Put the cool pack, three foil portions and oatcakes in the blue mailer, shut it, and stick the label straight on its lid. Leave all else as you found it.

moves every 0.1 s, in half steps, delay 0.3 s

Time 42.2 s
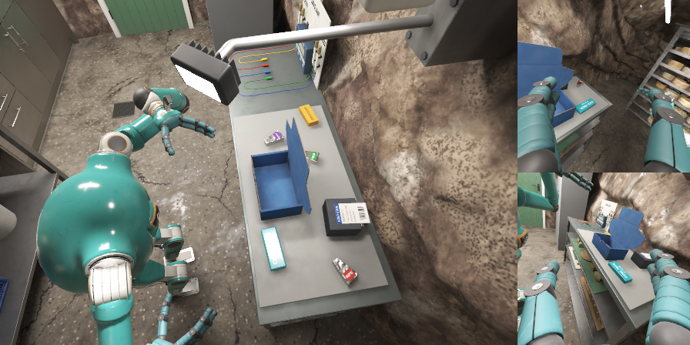C559 R451700268535509593588464471126t500425646i512574647m488574647e391757221 L448664376572507431437468430126t500575645i512426647m488426647e409714467

hold
L505506513502498502500
L514514534507496505500
L524524560512494508500
L533532583514492509500
L540536595517492511500
L541538599519490512500
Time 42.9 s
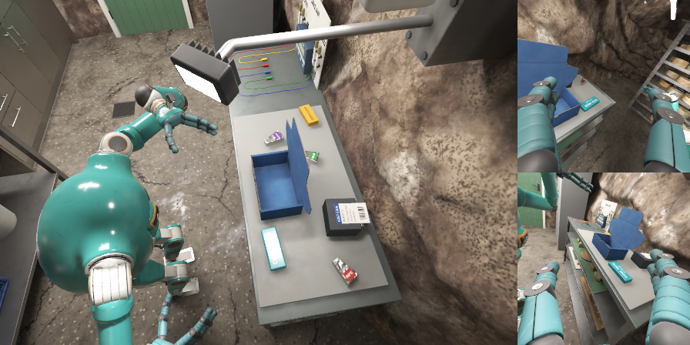C559 R451700268535509593588464471126t500425646i512574647m488574647e391757221 L450666381574511433439469427126t500575645i512426647m488426647e407715468

L542540601521490512500
L544542603521490512500
L544540603521488512500
L544540603521488512500e477500509
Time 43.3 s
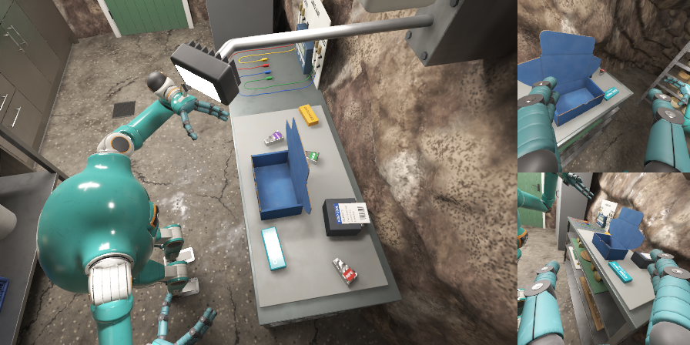C559 R451700268535509593588464471126t500425646i512574647m488574647e391757221 L459674402576525440446474420126t500575645i512426647m488426647e396721473

L542540603519488512500e483498506
L544542603519488512500
L544540603521488512500
L543542601521490512500
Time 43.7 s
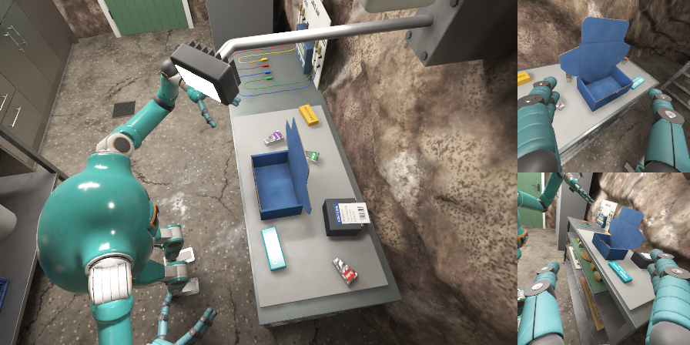C559 R451700268535509593588464471126t500425646i512574647m488574647e391757221 L468684425577540451454483413126t500575645i512426647m488426647e389722476

L541538599519490512500
L540538594519488510500
L534530576516490509500
L525522556512494506500
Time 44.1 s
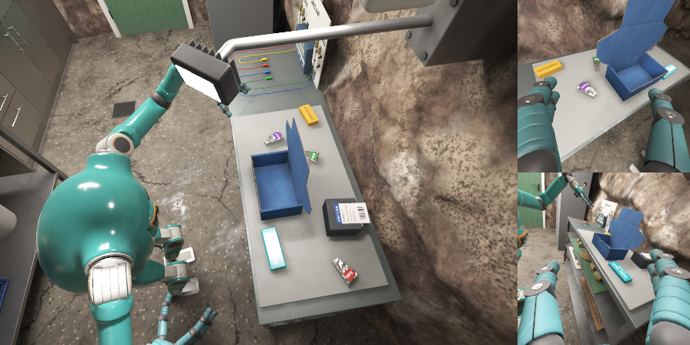C559 R451700268535509593588464471126t500425646i512574647m488574647e390757221 L478693447576554464462492408126t500575645i512426647m488426647e386720477

L513512532507496503500
L505506513
hold
hold
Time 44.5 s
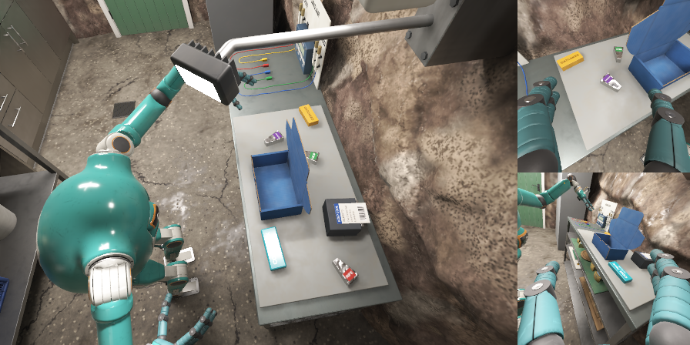C559 R451700268535509593588464471126t500425646i512574647m488574647e390757221 L484699462574561473467499406126t500575645i512426647m488426647e387716477

hold
R500498500
R500492500e518504506 L500502500
R500486500e529502512 Le499500496
R500480500e528496514 L502502500e497496495
R498474500500500500500e523488513 L502504500e493492495
